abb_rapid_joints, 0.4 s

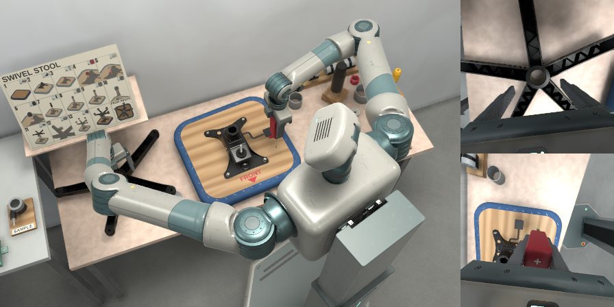R joints 81 38 -93 129 -101 88 14, 449 -141 232, 0 -1 -100, -98 22 0, 42. L joints 84 38 -118 59 103 -60 19, 713 419 90, 0 0 -100, 1 -100 0, 122. Torso joints 756. Base. Camera -286 512 1784, 42 -26 -87, -58 -82 -4
T_ROB_R: MoveAbsJ [80.6,37.8,-92.9,129.3,-101.3,88.5,14.3], vmax, fine, tool0;
T_ROB_R: g_MoveTo 41.7;
T_ROB_L: MoveAbsJ [83.5,38.4,-118.4,59.5,103.0,-59.5,19.4], vmax, fine, tool0;
T_ROB_L: g_MoveTo 122.0;
Set_torso [756.2];
Set_base [0.0,0.0,0.0];

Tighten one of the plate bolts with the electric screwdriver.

T_ROB_R: MoveAbsJ [78.7,30.3,-93.5,126.7,-103.7,88.7,19.4], vmax, fine, tool0;
T_ROB_R: g_MoveTo 31.8;
T_ROB_L: MoveAbsJ [83.6,38.4,-118.4,59.6,102.9,-59.5,19.4], vmax, fine, tool0;
Set_base [-0.1,0.0,0.0];
